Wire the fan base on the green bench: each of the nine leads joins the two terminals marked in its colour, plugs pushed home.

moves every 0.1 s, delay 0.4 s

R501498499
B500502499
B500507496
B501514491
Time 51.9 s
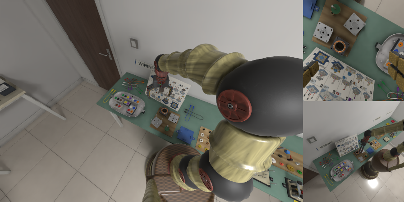C556 R514648361501600499400501496132e542529272

B502521486
B502528482
B502535479
B503541475
B504547471
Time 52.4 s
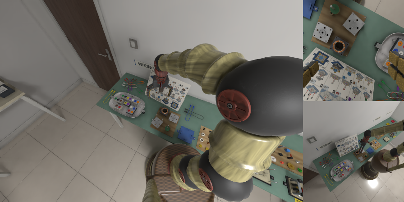C556 R514648361500600499400500496132e541529272

R500499499 B504552467
B505556465
B505560463
B506563461
B506566459
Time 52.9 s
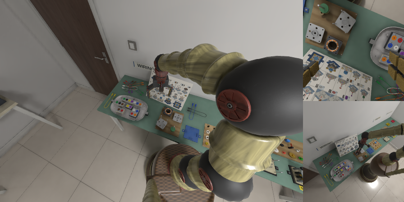C556 R514648361500600499400500496132e543529272

B506567458
B506568457
B506568457
B506568458
B506566459
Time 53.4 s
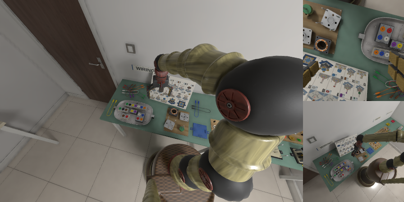C556 R514648361501600499400500496132e544529273

B506563460
B506560462
B505557465
B504553468
B504547471
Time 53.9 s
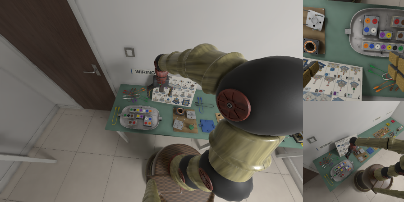C556 R515648361501600499400501496132e545529273

B503541474
B503535477
B502529481
B502523486
B501515491
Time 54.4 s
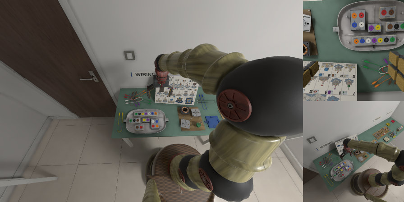C556 R515648361501600499400501496132e545529272

B500508496
hold
hold
hold
hold
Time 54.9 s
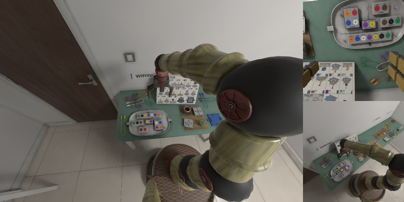C556 R515648361501600499400501496132e543529272

hold
hold
hold
hold
R501496499500501500460
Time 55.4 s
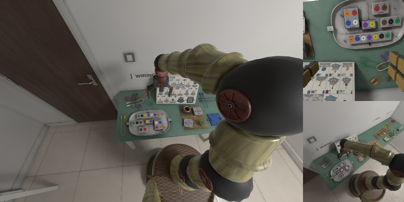C556 R514648361501600499400501496132e541529272

R500496501500503500460
R499501506500510500460
R498510510500517500500
R497518516500525500500
R496522520501532501460
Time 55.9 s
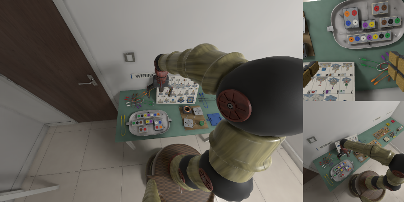C556 R514647361501600499400501497132e542529272

R495525522501535501460
R495525522501536501460
R495525522501537500460
R495524523501537500460
R495525523501537500460
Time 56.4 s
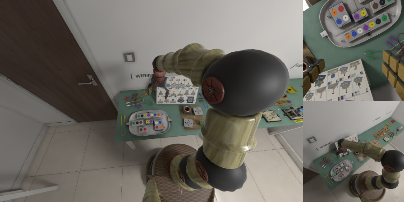C556 R512656369500600499407501538110e539532281

R495525524501536501460
R495525524501536501460
R496524524501536500461
R496524522501535500500
R496522520501532500500
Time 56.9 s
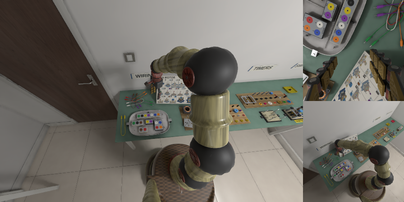C556 R509670381501600499451501587064e534539297

R497519515501525500500
R499516511501518500500
R500513505501510501500
R501510501501504501500
R501505499
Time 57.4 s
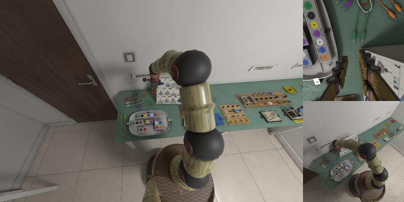C556 R506683392501600499510501600020e531549311

hold
hold
hold
hold
hold
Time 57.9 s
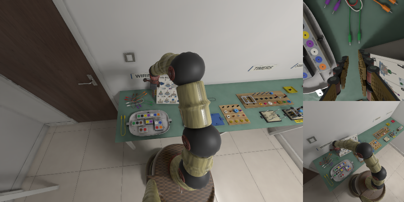C556 R506689395500600500523500597020e529553316

R502497498
R502496498
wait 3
R499505501
R497513503500501500500
R493527506
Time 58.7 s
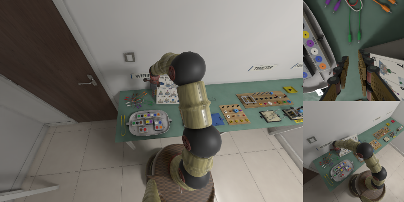C556 R506688395500600500522500597020e529552315

R489537509500502500500
R487546510
R487548512501502500500
R488547510501502500500
R490541508501502500500
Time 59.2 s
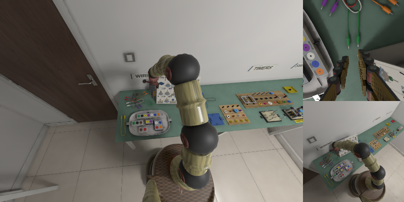C556 R503697397500600499523501597020e528556319

R495533504
R499526501
R501518500
R501512499
R501505499
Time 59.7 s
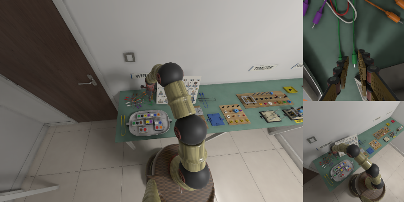C556 R497721402501600499527501596020e521573331

hold
hold
hold
R501500499
R501502499
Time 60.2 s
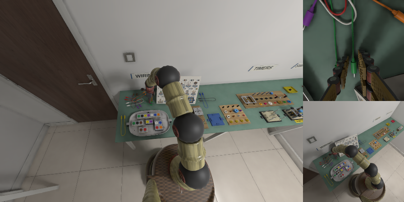C556 R497729402501600500527500596020e520580335

hold
hold
hold
hold
R501499499
hold
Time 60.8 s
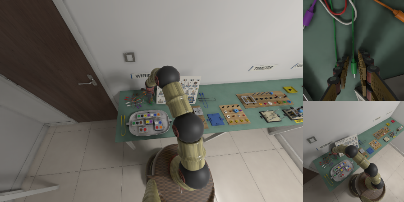C556 R497729402501600500527500596020e519580336

hold
R501499499500500500490
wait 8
R501498499501500500497
hold
hold
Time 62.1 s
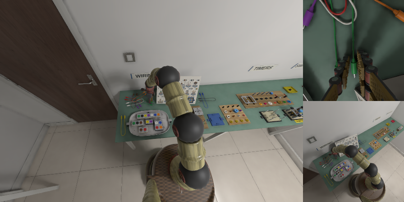C556 R497729402501600499527500596013e519581336

hold
hold
hold
hold
R501495500
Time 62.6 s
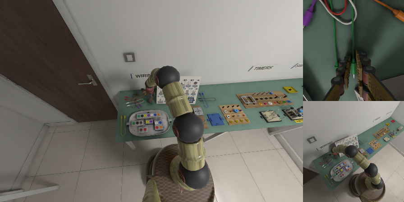C556 R497729402501600500527500596011e519580335

R501490499
R501482499
R501476498
R500475499
R501482499
R501489500
hold
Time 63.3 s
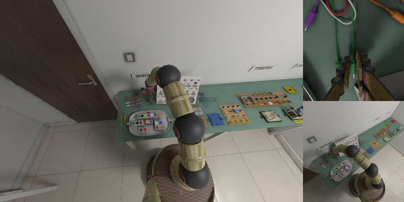C556 R497725402501600500527499596011e520578334

hold
hold
hold
R500491498
R500482498500500501500
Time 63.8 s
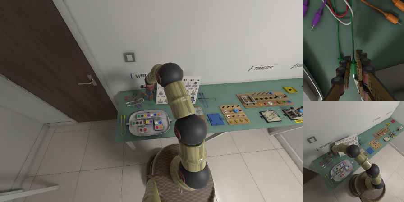C556 R497719402501600500527500596011e521574332

R499468499
R498457499
R494449499
R491447499
R489446499
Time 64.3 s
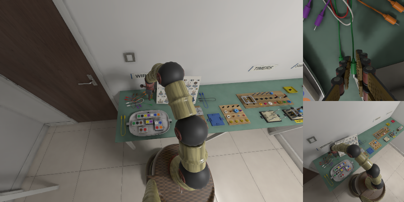C556 R497714402500600500527500596011e521572330

R488445500
R488444500499499501500
R489444500
R491444499
R491443499
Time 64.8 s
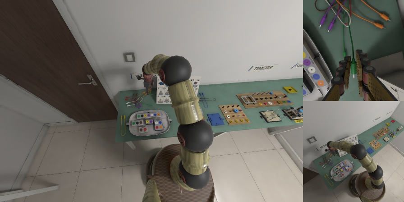C556 R492689402500600501527499596011e523559321

R492444499500499500500
R492444499
R492444499499499500500
R493446499
R494452500
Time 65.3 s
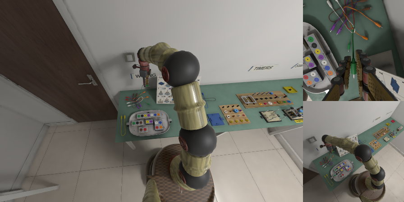C556 R486660403499600500526500597011e524550312

R496460499
R497471499500499500500
R499482498
R500491498
hold
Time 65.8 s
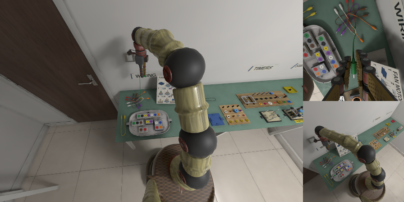C556 R482634403499600500525500597011e524545307

R501498499
hold
hold
hold
R502492498
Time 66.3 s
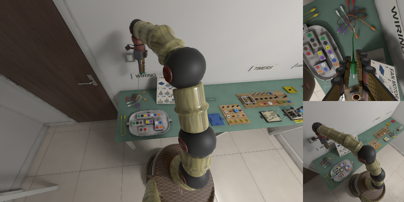C556 R481628403500600500524500597011e524544306

R502485498
R501474499
R501467498
R501465499
R502468498
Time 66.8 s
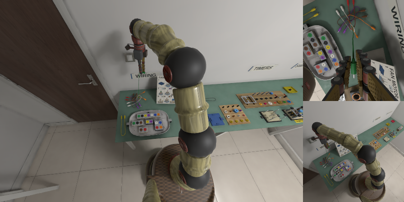C556 R481626403500600500524500597011e524544306

R502477499
R501485499
R501494498
hold
hold
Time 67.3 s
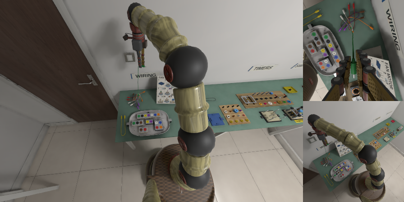C556 R481611403500600500524500597011e524543306

hold
R502498499
hold
R502498499
hold
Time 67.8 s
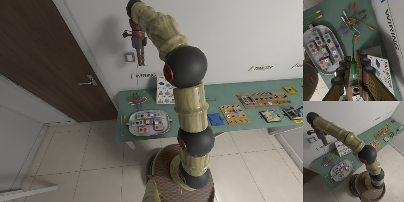C556 R481609403500600500524500597011e524543306

R502498498
hold
hold
hold
hold
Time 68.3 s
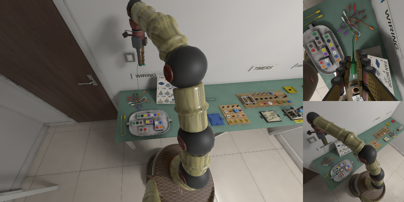C556 R481609403500600500524500597011e524543306

hold
hold
hold
hold
hold
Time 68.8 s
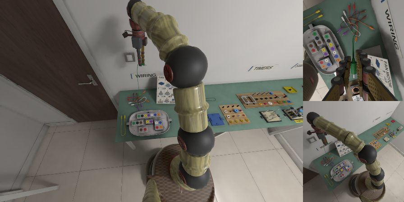C556 R481609403500600500524500597011e524543306

hold
hold
hold
hold
hold
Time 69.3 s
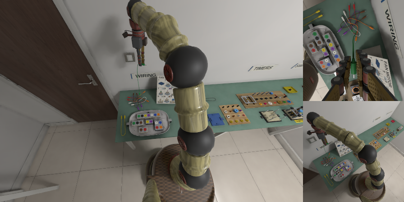C556 R481609403500600500524500597011e524543306

R498498497
R494497494501498500500
R487497488501497500500
R481498483500496500500
R477498480500495500500
R475500480500495500500
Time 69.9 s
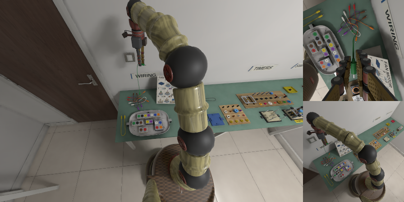C556 R480609403500600500524500597011e524543306

R476505482500495500500
R478514483500496500500
R477530482500496501500
R476544481500495501500
R475555480499496500500
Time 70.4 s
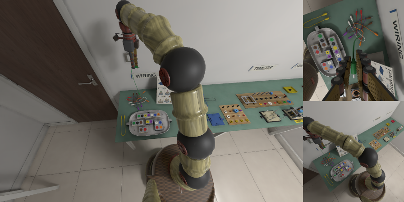C556 R469609395500600501516499599011e521542301

R476559480500497501500
R482561479500498505500
R489559476501499510500
R498552469502500519500
R504545462502500526500
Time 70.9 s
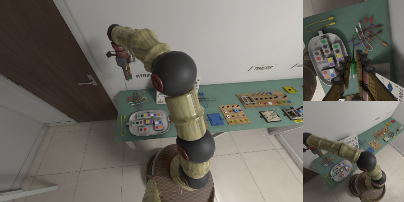C556 R456630386501600500508500600011e516543299

R507537461502500529500
R506534464503500527500
R505535468502501525500
R504536470502501524500
R504536471502500523500
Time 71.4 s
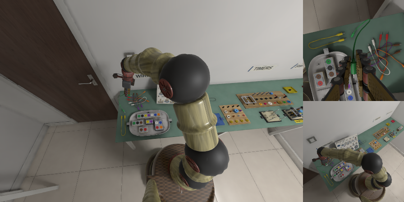C556 R453659370472596501506501600011e521540292

R505539469502500524500
R506544465502500526500
R506546468503501526500
R504544475503501522500
R503540483502501515500
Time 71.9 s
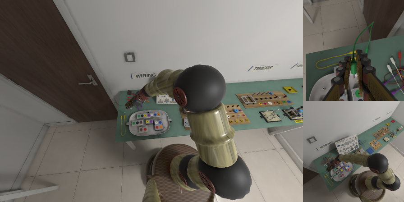C556 R454679353435576504506501600011e529544289

R502535491501500508500
R502526497501500503500
R502518498
R502509499
hold
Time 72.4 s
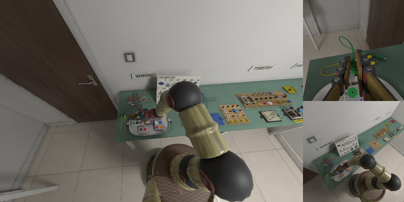C556 R455702340413548506507501600011e529568301

hold
hold
hold
R500498499
R499498499
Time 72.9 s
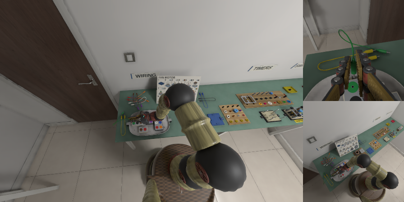C556 R455709340412547506507500600011e528577306

Re504507490
hold
hold
Re502505496
hold
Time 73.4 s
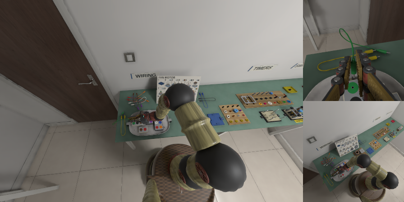C556 R455709340412547506507500600011e527576306

hold
R503502497
R505505496
R506506496
R505504497
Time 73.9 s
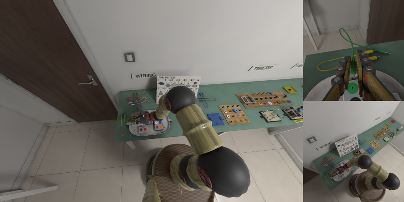C556 R455709340412547506507500600011e528577304

R503502497
hold
hold
R501499499
hold
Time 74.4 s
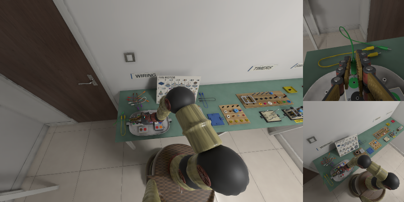C556 R457712338412547506507500600011e529579305

R504500499
R507502499
R504505499
R500506500
R498505500
R500503499
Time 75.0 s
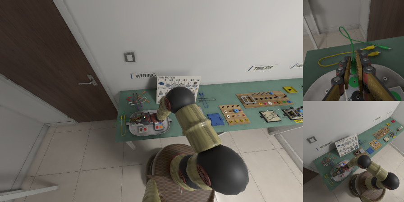C556 R457713338412547506507500600011e529580305

R502500498
R505499498e502503498
R508498498
R511498498
R511499498
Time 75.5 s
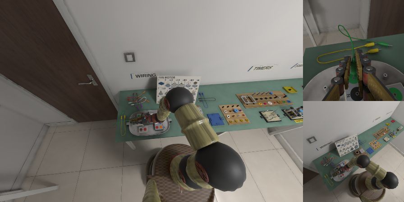C556 R457716338412547506507500600011e529582307

R510499498
R507499498
hold
hold
hold
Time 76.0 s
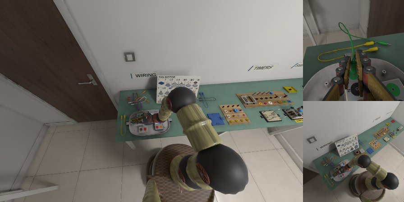C556 R460714339412546506507500600011e531581306

hold
R502499499500500500495
hold
hold
hold
hold
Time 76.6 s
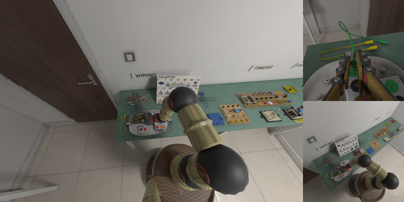C556 R462714338412547506507500600011e532581306

hold
hold
hold
hold
hold
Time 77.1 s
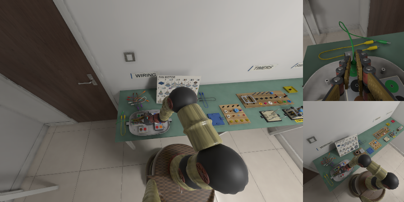C556 R462714338411546506507500600011e532581306

R502500499
R502504499
R501508499
R501510499
R501511499
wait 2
R501507499
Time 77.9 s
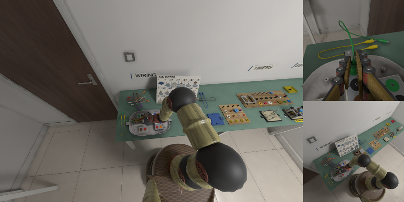C556 R461716339411546506507500600011e531583308

hold
R501505499
R501502499
R501500499
R501498499
R502497499
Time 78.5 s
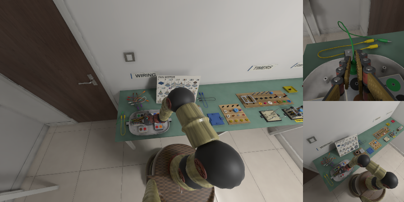C556 R461717340411545506506500600011e530585310

hold
hold
R502498500500500499510
R502499500
hold
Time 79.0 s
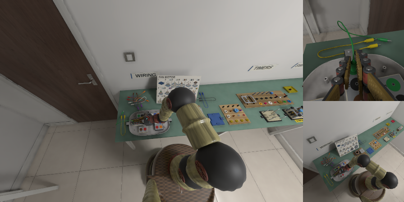C556 R461717338412546506507500600011e531583308

hold
hold
hold
hold
R500497498
R501490498
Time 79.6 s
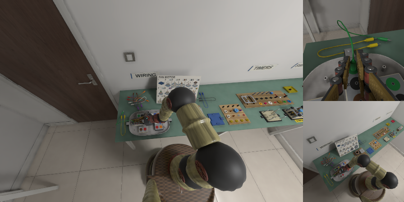C556 R462717339412547506507500600017e531583308

R501480499
R501471499
R499469497500498499500
R493478491500493495500
R487490488500488490500
